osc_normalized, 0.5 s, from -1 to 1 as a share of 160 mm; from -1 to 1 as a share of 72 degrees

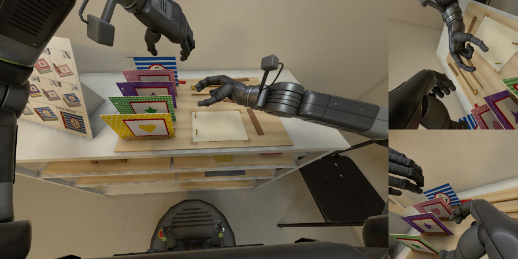R 469 -46 991, 0 92 -39, 100 0 0, 59, tips 15 9 124, 24 82 126, 6 85 125, -10 40 67, -22 39 60. L 517 42 1096, 55 16 -82, -4 99 16, 61, tips 15 -9 124, 21 -84 126, 4 -85 125, -12 -85 122, -27 -87 109. Base. Head -3 47. Camera 142 -5 1269, 57 -4 -82, -5 -100 1

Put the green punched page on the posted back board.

[-0.044, 0.331, -0.168, 0.032, -0.003, 0.000, 0.40, -0.001, 0.064, 0.000, 0.000, -0.065, 0.000, 0.006, -0.070, 0.001, 0.000, 0.000, 0.000, 0.000, 0.000, 0.000, 0.001, 0.003, -0.002, 0.000, 0.000, 0.000, 0.56, 0.000, -0.088, 0.000, 0.000, 0.118, 0.001, 0.000, 0.117, 0.001, 0.000, 0.117, 0.000, -0.002, 0.123, 0.002, 0.000, 0.000, 0.000, 0.000, 0.000]
